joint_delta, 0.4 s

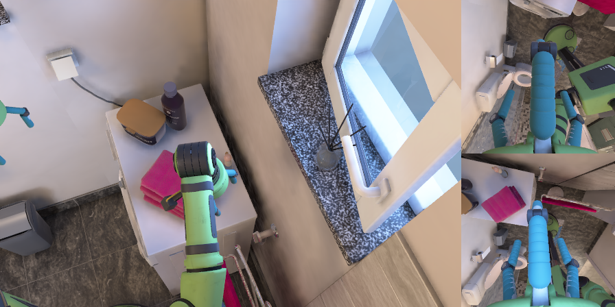R joints 147 28 -126 68 -54 100 -149, 510 -242 504, 17 -9 -98, -5 -100 8, 82. L joints 162 21 -137 61 149 -115 25, 404 214 588, 0 0 -100, 0 -100 0, 102. Torso joints 793. Camera 183 -410 1430, 42 17 -89, 41 -91 1

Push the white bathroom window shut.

R570557537579329474553485 L501500500501500501501500
